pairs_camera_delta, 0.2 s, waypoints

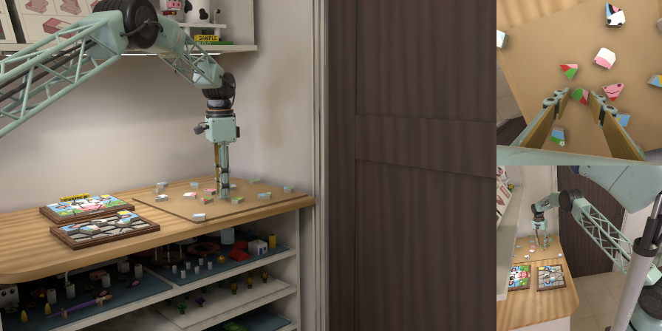R -84 78 1687, 3 98 19, -24 -17 95, 51. Base. Camera 425, -3 -98 -18

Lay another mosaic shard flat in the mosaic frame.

position x=+0 y=+1 z=+0 rotation rx=-0.1 ry=+0.3 rz=-0.3 grip=-17 | base forward=+1 left=+0 turn_left=+0.0
